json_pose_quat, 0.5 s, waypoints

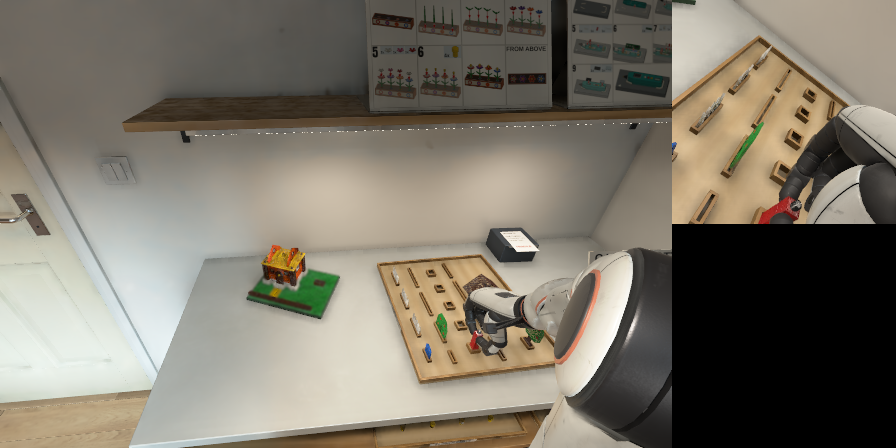R 490 -245 46, 1 0 -100, 100 3 1, 1, tips 25 49 154, 26 81 156, 9 61 101, -14 57 90, -30 57 81. Base. Camera 30 148 705, 84 -7 -54, -9 -100 0
{"arm": {"position": [0.490, -0.245, 0.046], "rotation": [0.002, 0.697, 0.717, 0.003], "gripper": 0.001, "thumb": [0.025, 0.049, 0.154], "index": [0.026, 0.081, 0.156], "middle": [0.009, 0.061, 0.101], "ring": [-0.014, 0.057, 0.090], "little": [-0.030, 0.057, 0.081]}, "base": [0.000, 0.000, 0.000]}

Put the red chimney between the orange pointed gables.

{"arm": {"position": [0.490, -0.245, 0.061], "gripper": 0.000, "thumb": [0.025, 0.055, 0.151], "index": [0.027, 0.075, 0.154], "middle": [0.009, 0.061, 0.092], "ring": [-0.014, 0.058, 0.082], "little": [-0.030, 0.058, 0.075]}}
